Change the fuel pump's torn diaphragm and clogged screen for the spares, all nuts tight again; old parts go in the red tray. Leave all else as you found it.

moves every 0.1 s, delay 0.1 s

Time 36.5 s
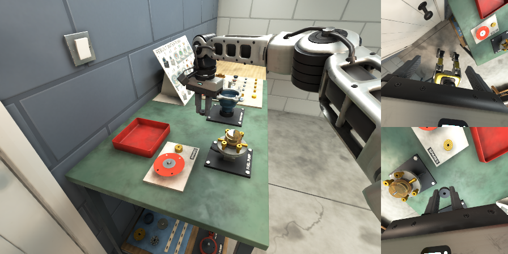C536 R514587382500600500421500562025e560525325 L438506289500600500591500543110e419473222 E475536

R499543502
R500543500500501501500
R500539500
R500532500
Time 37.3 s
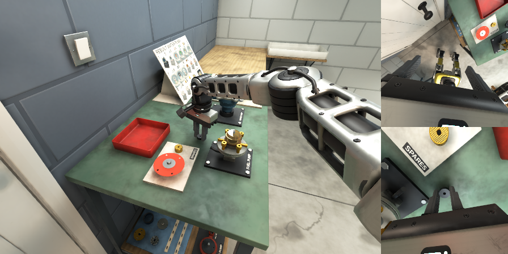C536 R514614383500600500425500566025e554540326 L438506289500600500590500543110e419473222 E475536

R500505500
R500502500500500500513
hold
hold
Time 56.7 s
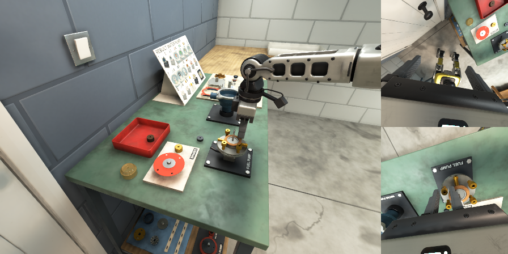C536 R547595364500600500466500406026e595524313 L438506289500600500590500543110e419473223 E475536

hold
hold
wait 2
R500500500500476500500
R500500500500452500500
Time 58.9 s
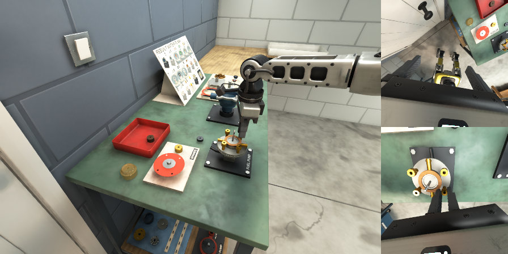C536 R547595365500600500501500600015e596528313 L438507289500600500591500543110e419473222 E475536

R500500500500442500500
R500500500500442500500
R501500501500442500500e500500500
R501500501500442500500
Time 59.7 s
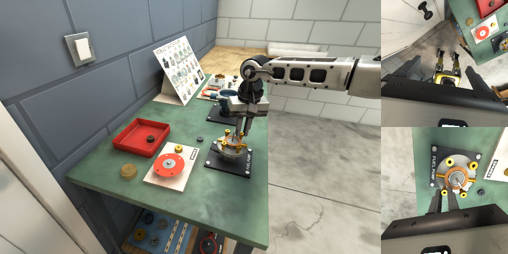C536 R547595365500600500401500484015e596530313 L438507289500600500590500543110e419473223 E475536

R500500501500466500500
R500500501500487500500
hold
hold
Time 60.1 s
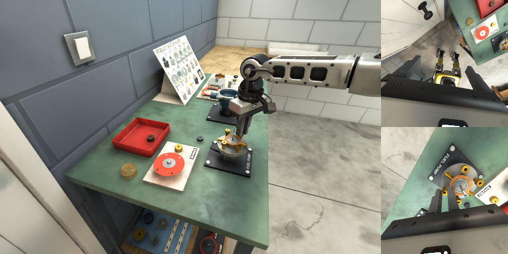C536 R547595365500600500416500446015e596529313 L438506289500600500591500543110e419473223 E475536

R500500501500525500510
R500500501500550500509
R500501500500559500500
R500500499500560500500e500498500
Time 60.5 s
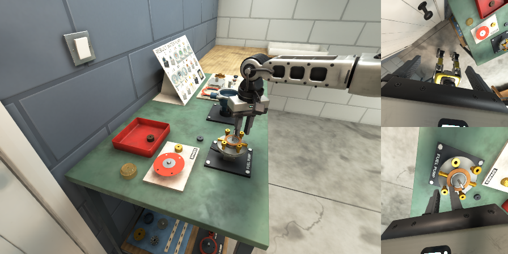C536 R547595365500600500401500489024e596529313 L438506289500600500591500543110e419473223 E475536

R500500499500560500500
R499500500500559500500
R500500500500559500500e499496500
R500500500500560500500
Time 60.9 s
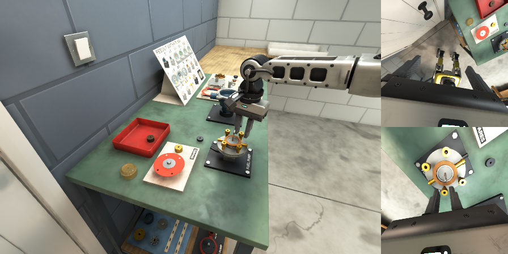C536 R547595365500600500429500570024e596529313 L438506289500600500590500543110e419473223 E475536

R500500500501560500500
R500500500500559500500
R500500500500559500500
R500500500500560500500e499495500
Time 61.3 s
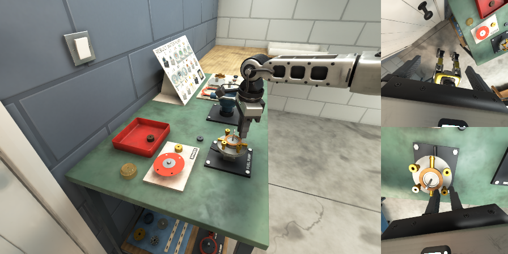C536 R547595365500600500499500600024e596528313 L438506289500600500590500543110e419473223 E475536

R500500500500560500500
R500499501500560500500
R500500500500560500500
R500500500500559500500
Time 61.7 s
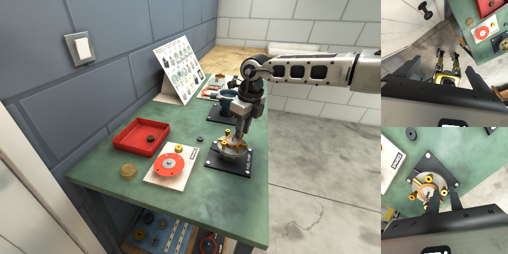C536 R547595365500600500577500563024e595527313 L438506289500600500590500543110e419473223 E475536

R500500500500559500500e499497500
R500500500500560500500
R500500500500560500500
R500500500500559500500
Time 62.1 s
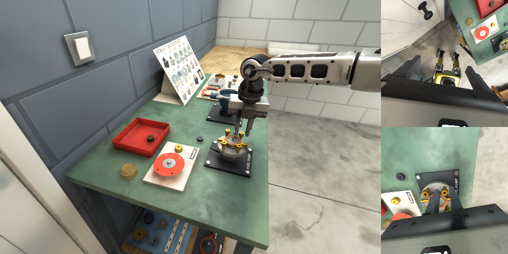C536 R547595365500600500595500469024e595526313 L438506289500600500590500543110e419473223 E475536

R500500500500559500500e499496500
R500500500500560500500
R500500500500560500500
R500500500500559500500
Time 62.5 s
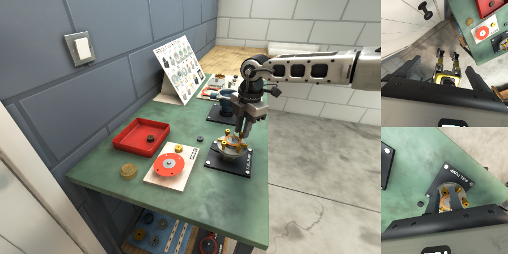C536 R547595365500600500536500407024e595525313 L438506289500600500591500543110e419473223 E475536

R500500500500559500500e498497501
R500500500500552500486
R500500500500511500500
R500500500500466500500
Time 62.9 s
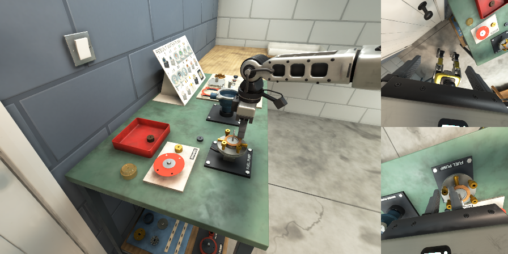C536 R547595365500600500464500407024e595524313 L438506289500600500590500543110e419473223 E475536

R500500500500444500500
R500500500500440500500e500500500
R500500500500440500500
R500500500500441500500
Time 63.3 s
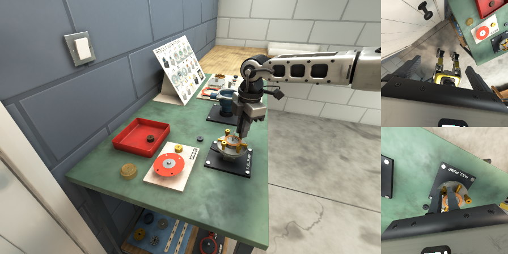C536 R547595365500600500540500409014e595525313 L438506289500600500591500543110e419473223 E475536

R500500500500441500500
R500500500500440500500
R500500500500440500500e500500500
R500500500500440500500
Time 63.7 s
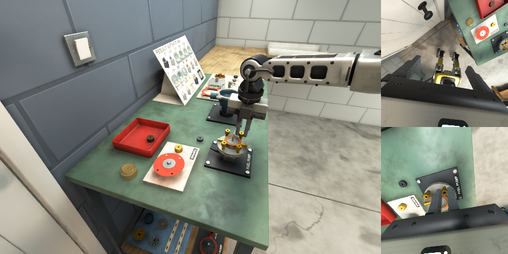C536 R547595365500600500596500474014e595527313 L438506289500600500590500543110e419473223 E475536

R500500500500440500500
R500500500500441500500
R500500500500441500500e501500499
R500500500500440500500
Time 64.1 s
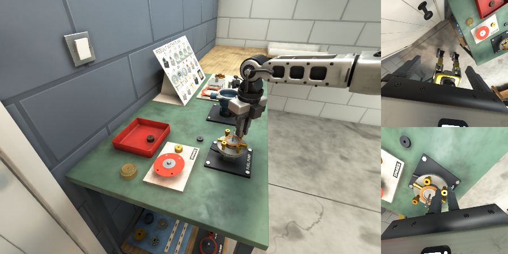C536 R547595365500600500581500558014e596528313 L438507289500600500590500543110e419473222 E475536

R500500500500440500500
R500500500500440500500
R500500500500440500500e501499499
R500500500500440500500
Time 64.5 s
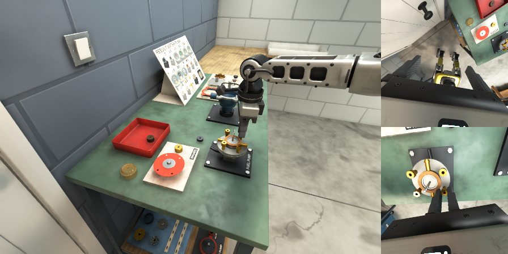C536 R547595365500600500505500600014e596528313 L438506289500600500590500543110e419473222 E475536

R500500500500441500500
R501500500500441500500
R501500500500440500500
R500500501500440500500e499498500
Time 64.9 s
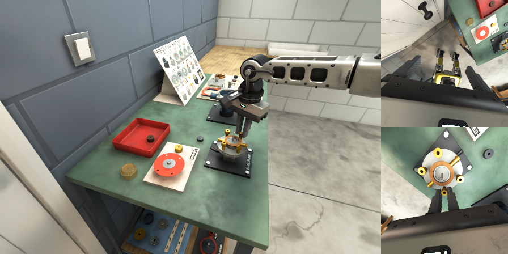C536 R547595364500600500426500567014e596529313 L438507289500600500590500543110e419473222 E475536

R500500501500440500500
R500500501500440500500
R500500501500441500500
R500500501500445500500
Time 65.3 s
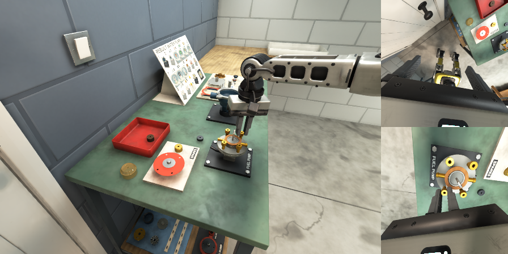C536 R547595365500600500401500484014e596528313 L438506289500600500591500543110e419473223 E475536

R500500501500465500500
R500500501501487500500
hold
hold
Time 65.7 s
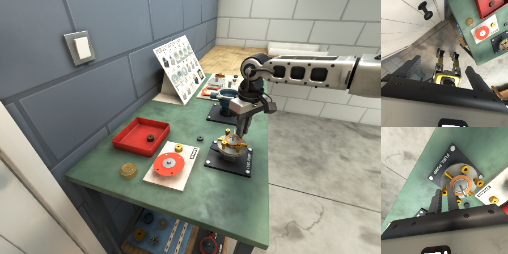C536 R547595365500600500417500445014e596529313 L438506289500600500591500543110e419473223 E475536

R500500501500525500510e499495500
R500500501500550500500
R500500500500559500500
R500500499500559500500
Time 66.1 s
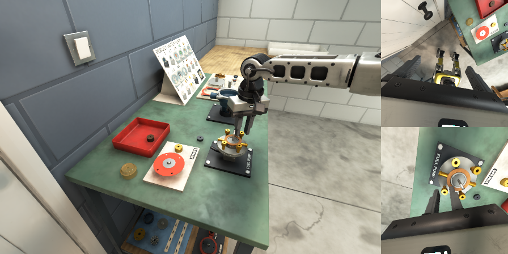C536 R547595365500600500401500489024e596528313 L438506289500600500591500543110e419473223 E475536

R500500499500560500500
R500500500500560500500e500498500
R500500500500560500500
R500500500500560500500
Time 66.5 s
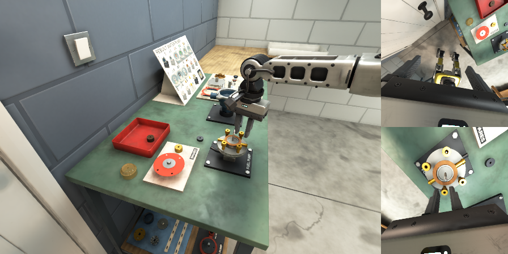C536 R547595365500600500429500570024e596529313 L438507289500600500591500543110e419473222 E475536

R500501500500559500500e499497500
R500500500500559500500
R500499500500560500500
R500500500500560500500
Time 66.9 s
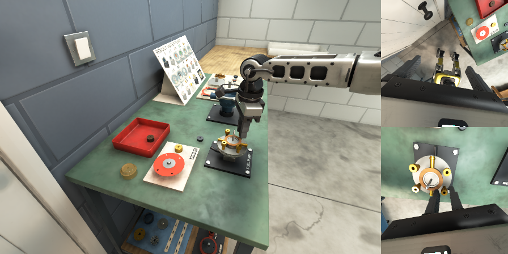C536 R547595365500600500509500600024e596528313 L438506289500600500590500543110e419473223 E475536

R500500500500560500500e499496500
R500500500500559500500
R500500500501559500500
R500501500500560500500
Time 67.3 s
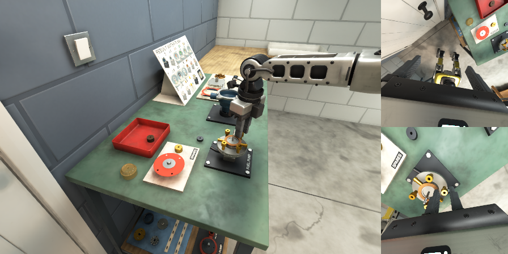C536 R547595365500600500577500564024e595527313 L438506289500600500591500543110e419473223 E475536

R500500500500560500500
R500500500500560500500e499496500
R500500500500559500500
R500499500500559500500
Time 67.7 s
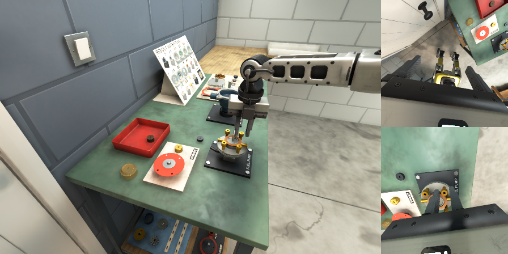C536 R547595365500600500595500470024e595527313 L438507289500600500591500543110e419473222 E475536

R500500500500560500500
R500500500500560500500e499497500
R500500500500560500500
R499499500500559500500
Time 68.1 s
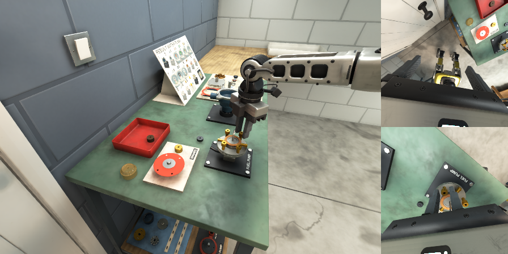C536 R547595365500600500536500407024e595526313 L438506289500600500590500543110e419473222 E475536

R500500500500559500500e499496500
R500500500500552500485
R500500500500510500500
R500500500500466500500
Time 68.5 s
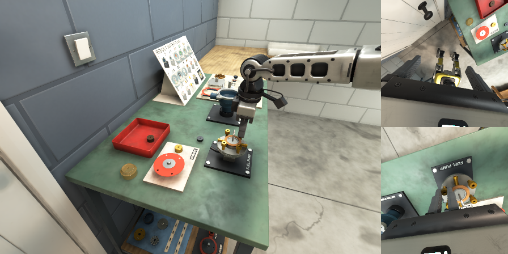C536 R547595365500600500463500407014e595524313 L438506289500600500591500543110e419473223 E475536

R500500500500445500500
R500500500500440500500e500501500
R500500500500440500500
R500500500500440500500
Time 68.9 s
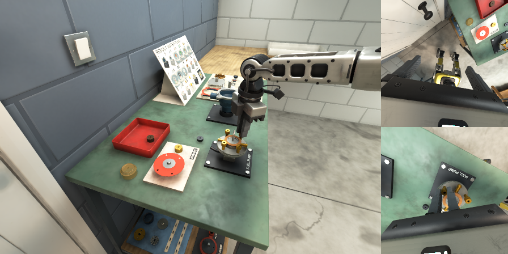C536 R547595365500600500541500409014e595525313 L438506289500600500590500543110e419473223 E475536

R500500500500440500500
R500500500500441500500e500500500
R500500500500441500500
R500500500500440500500
